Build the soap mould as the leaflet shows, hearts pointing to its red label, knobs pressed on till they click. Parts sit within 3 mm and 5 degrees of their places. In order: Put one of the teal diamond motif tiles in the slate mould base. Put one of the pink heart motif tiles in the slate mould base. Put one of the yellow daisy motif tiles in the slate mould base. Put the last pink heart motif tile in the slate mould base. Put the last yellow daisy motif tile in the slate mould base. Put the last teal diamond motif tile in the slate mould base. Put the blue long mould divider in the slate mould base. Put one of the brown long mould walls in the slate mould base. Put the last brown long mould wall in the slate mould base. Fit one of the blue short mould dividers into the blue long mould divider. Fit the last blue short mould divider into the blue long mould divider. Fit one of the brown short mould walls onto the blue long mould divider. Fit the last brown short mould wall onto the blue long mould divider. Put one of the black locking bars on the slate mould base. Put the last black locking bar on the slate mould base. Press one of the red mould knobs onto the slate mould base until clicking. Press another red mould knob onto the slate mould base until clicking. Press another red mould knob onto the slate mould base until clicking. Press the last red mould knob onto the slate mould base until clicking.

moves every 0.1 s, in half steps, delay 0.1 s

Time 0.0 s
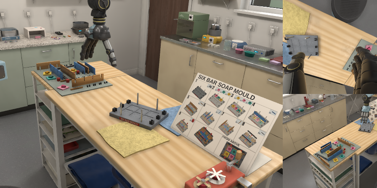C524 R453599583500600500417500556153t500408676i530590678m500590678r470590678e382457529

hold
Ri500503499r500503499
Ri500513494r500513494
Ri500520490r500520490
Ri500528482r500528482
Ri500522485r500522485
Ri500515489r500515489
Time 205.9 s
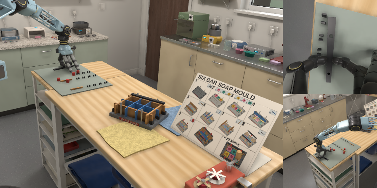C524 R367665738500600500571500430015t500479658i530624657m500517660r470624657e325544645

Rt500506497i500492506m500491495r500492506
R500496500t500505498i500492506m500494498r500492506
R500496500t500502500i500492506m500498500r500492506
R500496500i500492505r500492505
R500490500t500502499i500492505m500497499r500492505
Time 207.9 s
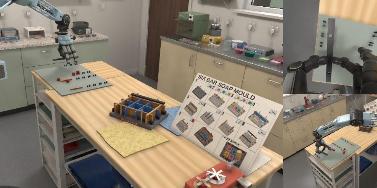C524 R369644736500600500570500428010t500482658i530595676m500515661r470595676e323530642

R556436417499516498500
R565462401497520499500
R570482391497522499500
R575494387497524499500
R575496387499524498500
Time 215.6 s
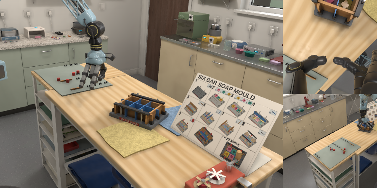C524 R447634596505600498467499405018t500479658i530625657m500520660r470625657e366483603

R406500596501482502500
R406500596503484503500
R408500594501484504500
R408500595501484502500
R406500596501484502500
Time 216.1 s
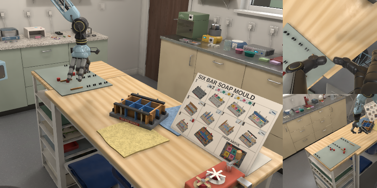C524 R422634621503600498482499402018t500479658i530625657m500520660r470625657e346479609

R408500595501484502500
R410500595501484504500
R408500595501482504500
R406502596501482502500
R406508594501484502500
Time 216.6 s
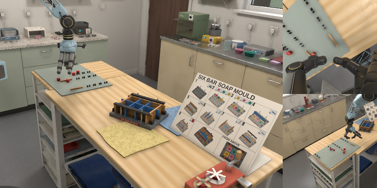C524 R397634647502600499497499400018t500479658i530625657m500520660r470625657e328480613

R409516593501484502500e442524522
R421536583501486502500e455536530
R429556571503488503500e472544535
R450572551503492503500e492548537
R470576529503494501500
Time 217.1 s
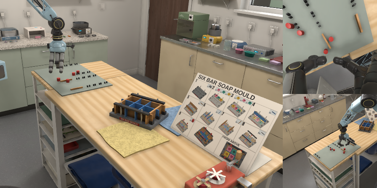C524 R376643668500600499510499400018t500479658i530625657m500520660r470625657e314488620

R488562513
R497542503
R502520499
hold
hold
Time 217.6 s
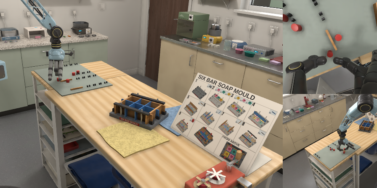C524 R373655671500600500512500401018t500479658i530625657m500520660r470625657e315497626

hold
hold
R500518500t500498500m500501500
R499536498t500494500m500505500
R502540499t500493500m500506500
R500528500
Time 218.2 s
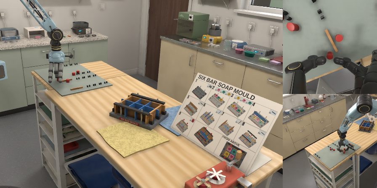C524 R373660671500600500512500401023t500476658i530625657m500522660r470625657e316499628

R499514498
hold
hold
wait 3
Rt500505500m500496500
Rt500507500m500494500
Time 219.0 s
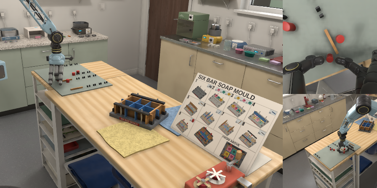C524 R373662671500600500512500401030t500472658i530625657m500525661r470625657e318501629

Rt500506500
Rt500504500m500494500
Rm500494500
Rt500502500m500494500
Rt500499499m500499499
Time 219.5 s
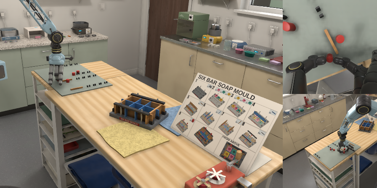C524 R373662671500600500512500401017t500478658i530625657m500518661r470625657e318501629

Rt500501498i500497503m500495497r500498501
Rt500504497i500493506m500491494r500495505
Rt500502499i500493506m500496498r500493506
R500492500t500503499i500493506m500496498r500492506
R500478500t500504499i500493505m500495498r500493505
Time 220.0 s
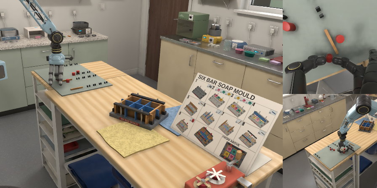C524 R373662671500600500512500401015t500478657i530619662m500516660r470619662e318501629

R500466500m500494498r500495504
R500460500t500505498i500497502m500493497r500493504
R500468500i500495503m500492497r500493504
R500484500498500501500t500506497i500493504m500491496r500495503
Ri500493505m500490496r500494504
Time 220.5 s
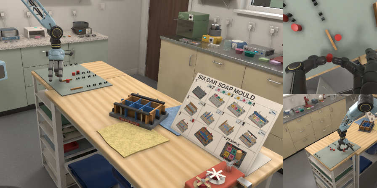C524 R373654671500600500511500401014t500479658i530611667m500516660r470608669e316496626

Rt500507497i500492504m500489495r500493504
Rt500508496i500493504m500488494r500492504
hold
Rt500509496i500494503r500495503
hold
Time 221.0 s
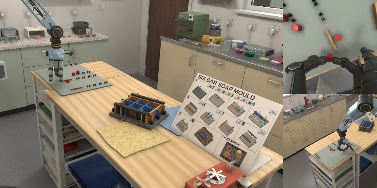C524 R373654671500600500512500401014t500479658i530601673m500516661r470600674e315497626

Ri500495502r500496502
hold
R498500501
hold
R500494500
R503468497
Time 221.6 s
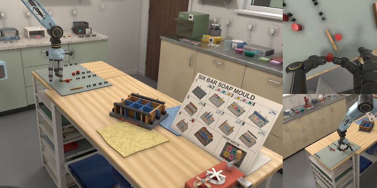C524 R373654671500600500512500401014t500479658i530595676m500516661r470595676e315497626

R507440491
R522414478502498499500
R539408461
R557422440
R574444421501498502500
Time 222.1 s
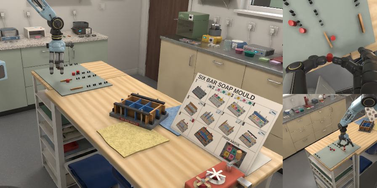C524 R377638666500600501512501401014t500479658i530595676m500516661r470595676e315485617

R587470408503498501500
R593486402502498499500
R592496400500498500500
R593498402500498500500e572486475
R595500401502498499500e574488474
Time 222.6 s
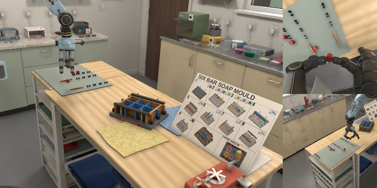C524 R399630643500600503514503401014t500479658i530595676m500516661r470595676e332475607

R592500400502498499500
R592500400502498499500
R592500400502498499500
R592500400502498499500
R592498400502498499500
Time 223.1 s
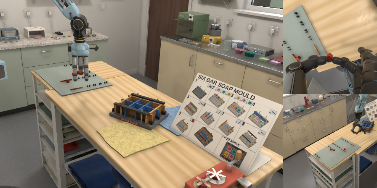C524 R424630617500600505517505402014t500479658i530595676m500516661r470595676e353472598

R593500402502498499500
R593500402502498499500
R592500400502498499500
R592500400502498499500e574518462
R592500400502498499500
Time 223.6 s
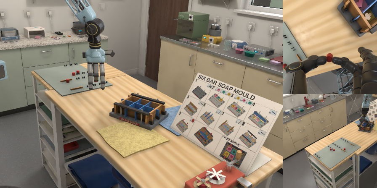C524 R449630592500600507519507402014t500479658i530595676m500516661r470595676e374474587

R593500402
R592502400502498499500
R589506403
R581512415502500499500
R565518431
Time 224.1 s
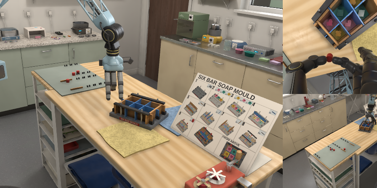C524 R473631566500600509521509403014t500479658i530595676m500516661r470595676e394480576

R542522456
R522522478
R507514491
R501504497
hold
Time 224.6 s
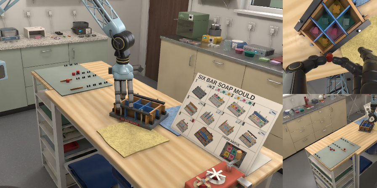C524 R484636555500600509521509403014t500479658i530595676m500516661r470595676e404487571

hold
R499514503502500499500
R499528503
R498528501
R498518501
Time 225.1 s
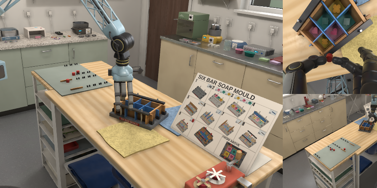C524 R484639555500599510521510403014t500479658i530595676m500516661r470595676e406488570

R498514501
R500514500
R500514500
R500512500
hold
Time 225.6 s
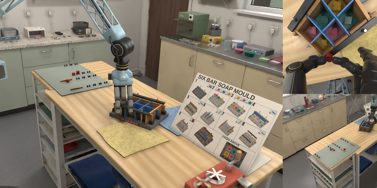C524 R484643555500599510521510403014t500479658i530595676m500516661r470595676e408490570

hold
hold
R500506500t500509495m500486493r500499500
R500512500m500485492
R500516500
R500520500e508514506
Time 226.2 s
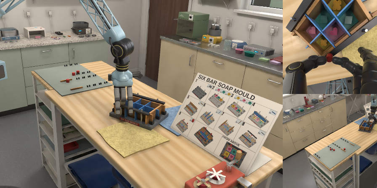C524 R484644555500599510521510403014t500479658i530595676m500516661r470594676e408491570

R498520501e506514506
R499520503500500500500e508512504
hold
hold
R499510503
